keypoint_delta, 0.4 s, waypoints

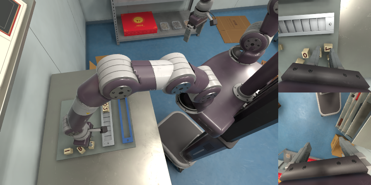R 302 577 707, 0 100 0, -76 0 -64, 94. L -218 740 176, 0 100 0, -8 0 -100, 32. Base. Camera 806, 1 86 51, 100 -1 0

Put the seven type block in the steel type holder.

R500500500500500500500500500 L494507486508499498495500498 B500500500
